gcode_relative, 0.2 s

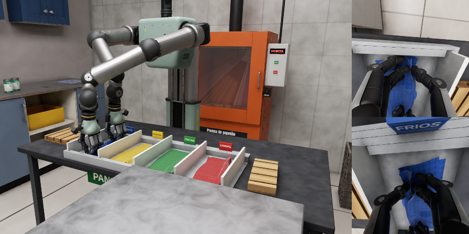R 499 39 22, 1 -7 -100, -20 98 -7, 1, tips 0 -10 145, 23 20 147, 0 9 146, -23 20 147. L 668 74 22, 2 -9 -100, 20 -98 9, 0, tips 0 10 145, 23 -20 147, 0 -8 146, -23 -20 146. Base. Camera 1318 1051 460, -77 -59 -25, -61 79 1

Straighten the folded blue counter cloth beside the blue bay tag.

T1 G91 G1 X-0.1 Y1.1 Z1.1 A0.0 B0.0 C0.0 S0.0
T2 G91 G1 X-0.3 Y1.2 Z0.8 A0.0 B0.0 C0.0 S0.0
